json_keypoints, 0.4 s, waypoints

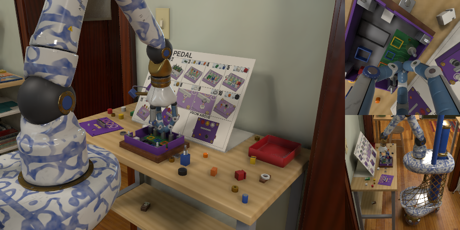R 444 13 54, 12 6 -99, 99 -5 11, 3, tips 0 -8 146, 8 5 146, -9 5 146. Base. Camera -272 -591 432, 74 58 -34, 62 -78 0
{"arm": {"points": [429.6, 5.3, 172.6, 432.5, 13.6, 52.4, 455.0, 12.5, 55.0], "thumb": [0.0, -8.2, 146.0], "index": [8.4, 4.9, 146.2], "middle": [-8.5, 5.1, 146.3]}, "base": [0.0, 0.0, 0.000]}

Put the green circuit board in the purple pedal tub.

{"arm": {"points": [429.7, 5.3, 172.0, 425.8, 14.0, 51.0, 461.8, 12.3, 55.2], "thumb": [0.0, -15.7, 146.4], "index": [14.4, 8.6, 146.0], "middle": [-14.7, 8.4, 146.1]}, "base": [0.0, -0.1, 0.000]}
